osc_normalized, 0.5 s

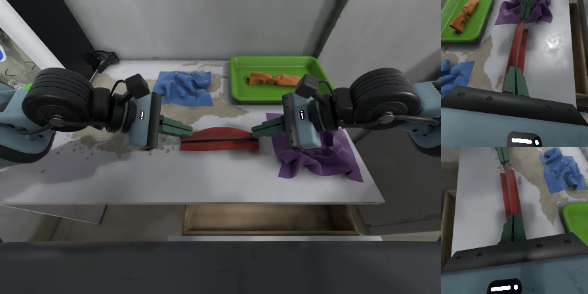R 469 -90 197, 22 73 -65, 95 0 32, 2. L 467 81 201, 23 -73 -64, -94 0 -33, 2. Base. Head 0 57. Camera 234 0 495, 54 0 -84, 0 -100 0

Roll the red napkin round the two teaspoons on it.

[-0.138, -0.003, -0.143, 0.023, -0.009, 0.009, 0.93, -0.143, -0.001, -0.167, -0.014, -0.014, 0.003, 0.93, 0.000, 0.000, 0.000, 0.000, 0.000]
